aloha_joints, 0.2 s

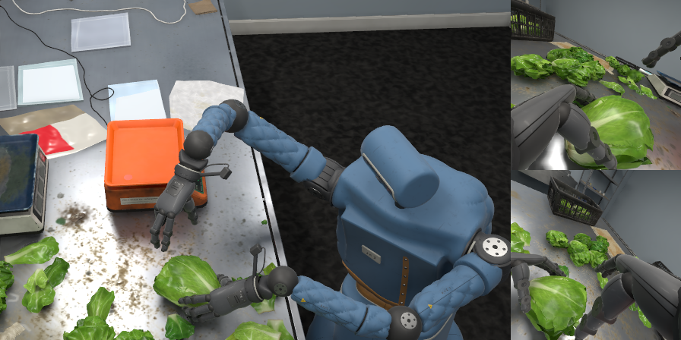R joints -6 123 53 90 104 -70 31, 658 -378 178, 6 8 -99, 100 -3 5, 96, tips 17 -13 122, 29 106 123, 6 107 125, -13 40 67. L joints 106 -11 -68 63 57 -48 89, 678 -282 49, -15 -82 -56, -99 13 7, 96, tips 17 13 122, 29 -106 123, 6 -107 125, -18 -107 121. Torso joints 64. Camera 1542 451 1382, -63 -44 -64, -60 80 4
[1.857, -0.193, -1.195, 1.107, 0.993, -0.835, 1.551, 1.00, 0.017, 0.013, 0.122, 0.029, -0.106, 0.123, 0.006, -0.107, 0.125, -0.018, -0.107, 0.121, -0.097, 2.140, 0.932, 1.569, 1.817, -1.225, 0.535, 1.00, 0.017, -0.013, 0.122, 0.029, 0.106, 0.123, 0.006, 0.107, 0.125, -0.013, 0.040, 0.067, 0.064]

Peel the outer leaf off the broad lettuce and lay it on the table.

[1.857, -0.195, -1.195, 1.102, 0.994, -0.832, 1.548, 1.00, 0.017, 0.013, 0.122, 0.029, -0.106, 0.123, 0.006, -0.107, 0.125, -0.018, -0.107, 0.121, -0.097, 2.140, 0.932, 1.569, 1.817, -1.224, 0.535, 1.00, 0.017, -0.013, 0.122, 0.029, 0.106, 0.124, 0.006, 0.107, 0.125, -0.013, 0.040, 0.066, 0.064]
